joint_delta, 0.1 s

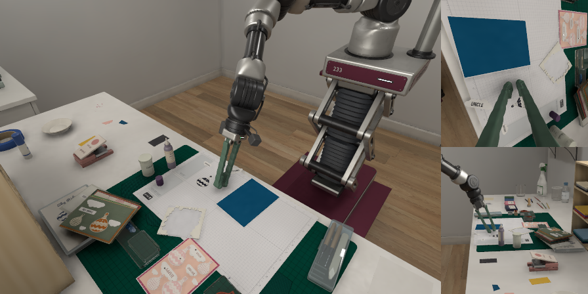R joints 35 81 50 74 93 -36 -47, 754 -97 24, 39 0 -92, 92 0 39, 9. Torso joints 242. Camera 1156 285 557, -58 -55 -59, -68 73 -2

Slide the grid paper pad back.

R488519509457518492465501
